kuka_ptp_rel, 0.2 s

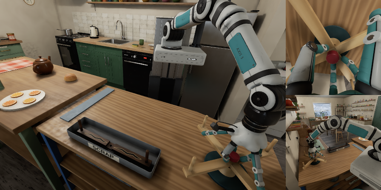R joints -20 63 64 1 53 -99, 700 236 87, 0 1 -100, -49 87 1, 48, tips 0 -32 146, 112 -37 129, 19 26 146, -18 25 147, -112 -36 130. Torso joints 822. Camera 1040 -64 510, -85 -10 -52, -15 99 4

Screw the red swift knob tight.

PTP_REL {A1 -0.01, A2 0.06, A3 -0.15, A4 -0.07, A5 0.17, A6 -22.33}
GRIP(48.1)
